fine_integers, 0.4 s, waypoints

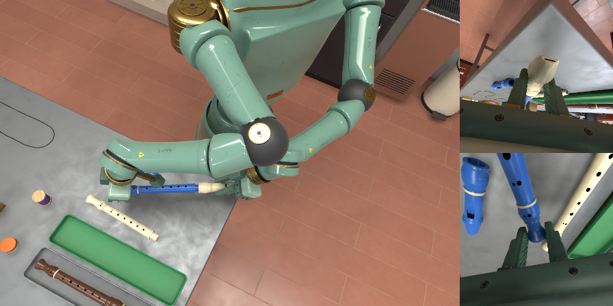R 243 -531 61, -12 -21 -97, 91 -41 -2, 25. L 350 -290 60, -26 -58 -77, 92 -40 0, 23. Camera 585 -464 852, -35 28 -89, 46 88 9
24294,-53125,6090,25233,16339,-3259,2517,34966,-29017,5984,22163,14562,-8032,2274

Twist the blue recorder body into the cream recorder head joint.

24821,-51720,6178,23661,14645,-775,0,34847,-29147,6040,22119,14532,-8059,13
